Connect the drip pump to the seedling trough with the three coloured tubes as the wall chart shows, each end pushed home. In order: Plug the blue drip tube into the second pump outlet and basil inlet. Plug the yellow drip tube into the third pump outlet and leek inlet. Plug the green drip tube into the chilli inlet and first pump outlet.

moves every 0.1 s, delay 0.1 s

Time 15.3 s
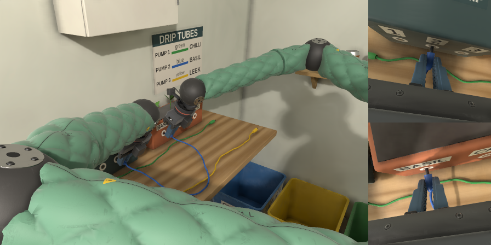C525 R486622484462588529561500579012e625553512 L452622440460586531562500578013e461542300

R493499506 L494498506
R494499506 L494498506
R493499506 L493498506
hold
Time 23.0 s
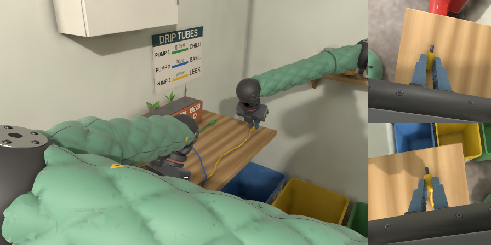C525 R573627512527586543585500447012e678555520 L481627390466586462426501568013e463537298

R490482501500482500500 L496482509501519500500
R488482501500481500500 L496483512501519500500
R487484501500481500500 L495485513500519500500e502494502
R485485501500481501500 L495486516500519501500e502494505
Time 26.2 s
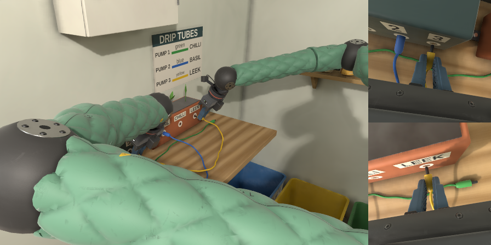C525 R518622523460587531562500579012e665555520 L461622450462588530561500579013e463542311

R495498503 L494497503
R493498504e486500499 L493498504e500503510
R492498505 L492498504
R493498505 L493498504
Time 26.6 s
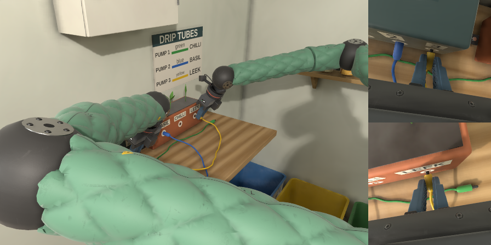C525 R516622524461587530562500579012e663555520 L459622451462588529562500579013e463542313

R492498505 L492499505
hold
hold
R499499500 L499499499
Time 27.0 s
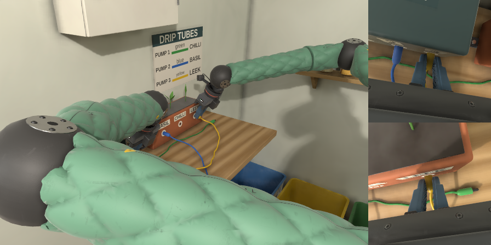C525 R515622525462587530562500579012e660555519 L458622452463588529561500579013e463542314

R502499498 L501499497
R502498497 L502498497
hold
hold
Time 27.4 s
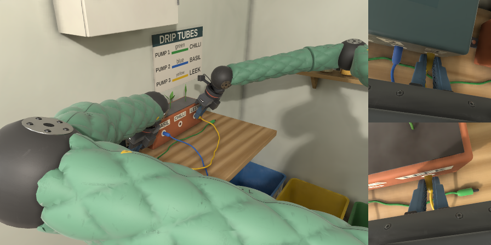C525 R515622525460586531562500579012e662555520 L458622452462587530562500579012e463542313

R500498499 L500498498
R498498500500500500522 L499498499500500500522
hold
L499499499
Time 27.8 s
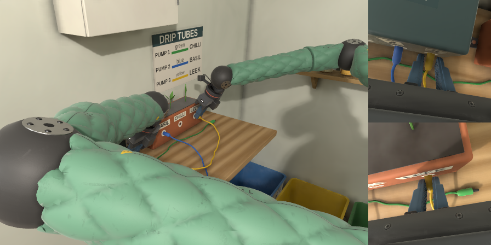C525 R515622525460587531562500579016e662555520 L458622452462587530562500579032e463542313

hold
R500498499 L500498499
R503492497 L502492496
R505486496500502500500 L503486493500498500500
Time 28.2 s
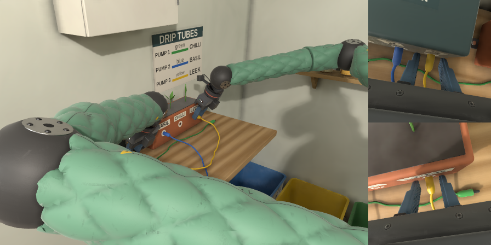C525 R514622525460587531562500579034e661555520 L457622452462587530562500579034e463542313

R507483496500507500500 L502483489500492500500
R508484497500513500500 L500484487500486500500e503493505
R509486498501517500500 L497487483500483500500e504491505
R508487498501518499500e485491497 L495488481500482500500
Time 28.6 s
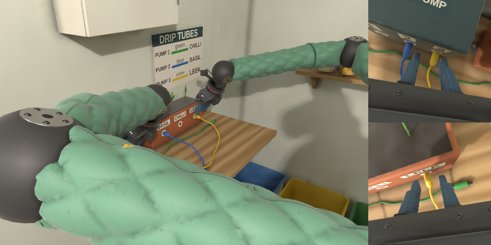C525 R517616525464586535571501570034e662553519 L458616448458587524550500586034e464539312

R508488498500519499500e485490497 L494489479500481500500
R509490499500519500500e485493497 L492490477500481501500
R510493500500518500500e487497498 L491492476500482501500
R509494500500518500522e485497498 L491495476500482500540
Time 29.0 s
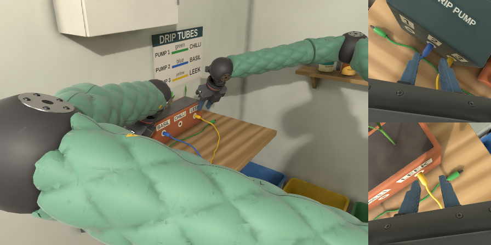C525 R521612524475586544588500548034e660548518 L455612439452587513525500597034e465534310

R509496500500518499500 L490496476500481500540
R509498500500518499500 L488498475500481500540
R508500500500518500500 L488500475500481500525
R508501500501518500500 L489501475500481500500
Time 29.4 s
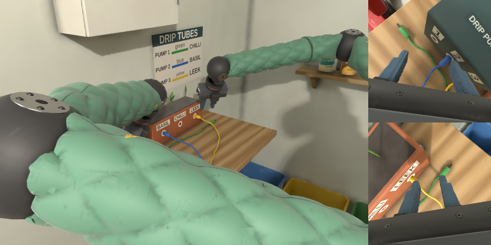C525 R525611525488587548597500524034e656546517 L450611430451587500498499600077e465533307

R508503500501518499500 L491503477499482500500
R508504500500518500500e480500497 L491504478499482501500
R507506500500518500500e482503498 L491507480500481501500
R506507500500518500500e480505498 L492508482500481500500
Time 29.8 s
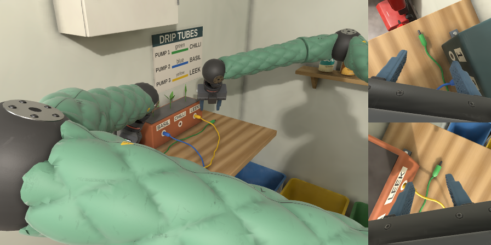C525 R528613526501586550600500497056e652546516 L446613420452587486472500596079e465534305

R506510499500518499500 L494509485500482500500
R505510500500518500500 L496510488500482500500e499507514
R504510500500516500500 L498510491499484500500
R503508499500513500500 L499508494499487501500
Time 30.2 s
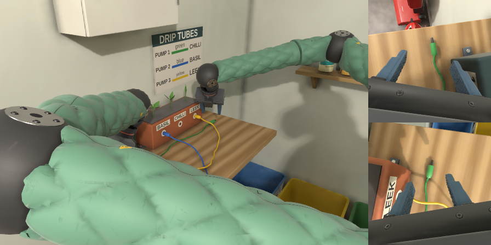C525 R530618526514587548596500472056e647547516 L443618415458587474447500585079e464536306

R503506498500509500500 L501506496500491500500
R502503499500505500500 L501503498500495500500
L501500499500497500500
hold
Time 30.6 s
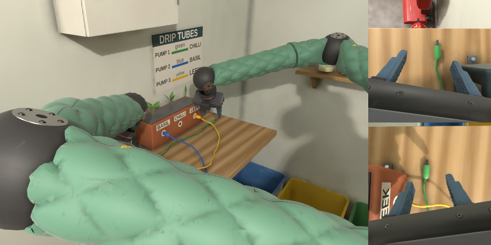C525 R530621526520587546592500461056e644549516 L443620414461586468437500578079e464537308

hold
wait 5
R504505502500504500500 L498506496
R506512505501508500500 L495514494
R507517508501510500500 L493519493501501500500
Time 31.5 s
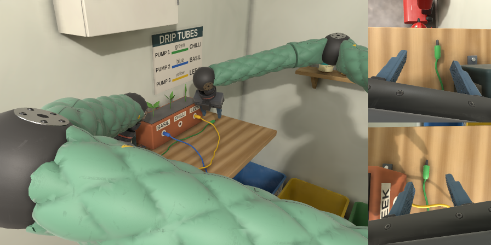C525 R531622527522587545590500457056e643550516 L443622413461586468437500578079e463539308

R507518509500509500500e490513501 L492519493
R507516507500505500500e493511501 L493516493
R505512505e495510501 L495512494
R504507503e493508500 L497507495
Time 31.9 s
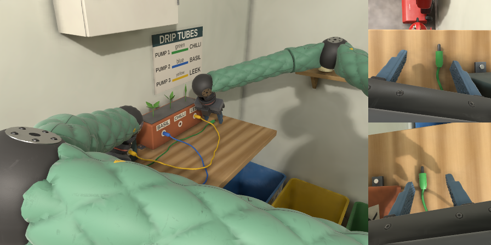C525 R534630530526586543586500449056e643554517 L439630411461587469438500578079e462542306

R503503502 L498503497
hold
R500499500
R500499500500500500460 L501499499500500500460
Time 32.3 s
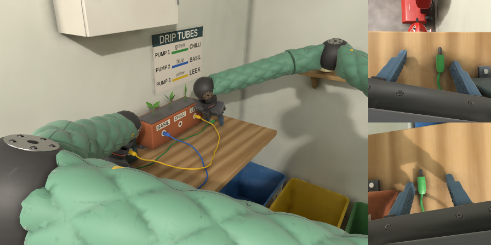C525 R534632531526586543586500449056e644554517 L438632410461587469438499578079e462543306

R501499499500500500460 L501499499500500500460
R501499499500500500460 L501499499500500500460
R501498499500500500465 L501498499500500500460
L501498499500500500460
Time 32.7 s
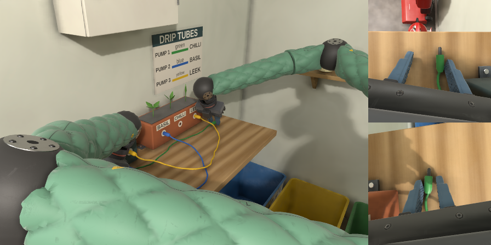C525 R534632531526586543586500449016e644554517 L438632410461587469438500578047e462543306

L500498499500500500463
hold
hold
R500497499 L501498499
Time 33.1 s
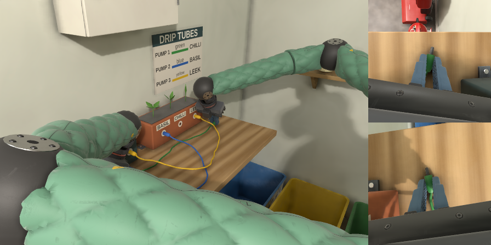C525 R534632531526586543586500449012e644554517 L438632410461587469438500578013e462543306

R500492499500499500500 L501494500500501500500
R500487499500497500500 L501490500500503500500
R499483498501491500500 L501487500500508500500
R497480497501486500500 L500486501500513500500
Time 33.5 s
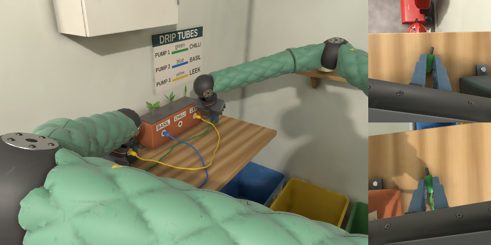C525 R534629531525586544587500451012e644553517 L438630410460587470440500580013e462542305

R495479495500482500500 L501486502500516500500e501495497
R494480494500481500500 L501487503500517501500
R493482492500481500500 L502489504500517500500
R492484490500481501500e502495499 L503490505501517500500
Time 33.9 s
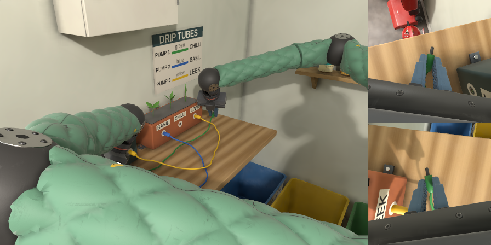C525 R532621529513586549597500476012e648550517 L439625411454586480460500592013e463539301

R491485488500481501500e501495499 L504490505501517500500
R490486486500481500500e500496499 L505491505500518500500
R489488483499481500500 L505492505500518500500
R488490482499481500500 L505494505500517500500
